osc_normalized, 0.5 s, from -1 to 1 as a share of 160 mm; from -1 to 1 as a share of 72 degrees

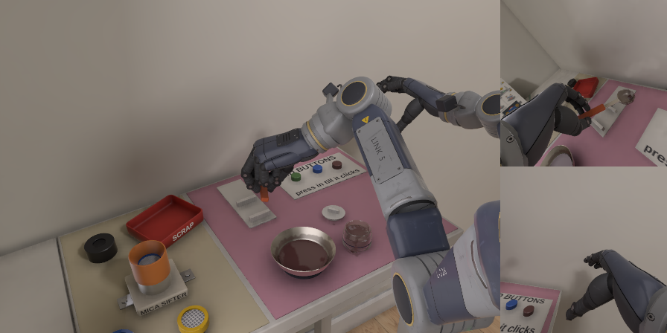R 540 -310 936, 72 19 -67, 67 -41 61, 96, tips 15 -12 123, 21 106 124, 4 106 125, -13 107 122, -28 104 102. L 573 23 904, 26 12 -96, -64 -72 -27, 9, tips 15 -36 124, 24 -60 126, 6 -60 125, -10 -43 56, -22 -42 51. Base. Camera 87 460 1358, 65 -54 -53, -67 -73 -7

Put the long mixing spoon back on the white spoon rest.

[0.000, 0.000, 0.000, 0.000, 0.000, 0.000, -1.00, 0.000, 0.000, 0.000, 0.000, 0.000, 0.000, 0.000, 0.000, 0.000, 0.000, 0.000, 0.000, 0.000, 0.000, 0.000, 0.154, 0.014, -0.169, -0.140, 0.002, 0.235, 1.00, 0.000, 0.000, 0.000, 0.000, 0.000, 0.000, 0.002, 0.006, -0.006, 0.000, 0.000, 0.000, 0.000, 0.000, 0.000, 0.000, 0.000, 0.000]
